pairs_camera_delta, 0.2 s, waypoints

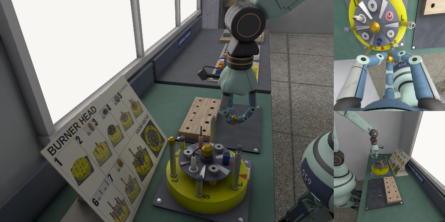R 180 18 685, 5 85 52, 80 -34 49, 12, tips 0 -13 145, 12 7 146, -12 8 145. Base. Camera 1448, -5 -86 -51

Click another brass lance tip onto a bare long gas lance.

position x=-2 y=+27 z=-44 rotation rx=-0.7 ry=-0.4 rz=-0.3 grip=+14 thumb thumb_x=+0 thumb_y=+26 thumb_z=-18 index index_x=-34 index_y=-20 index_z=-30 middle middle_x=+33 middle_y=-20 middle_z=-29
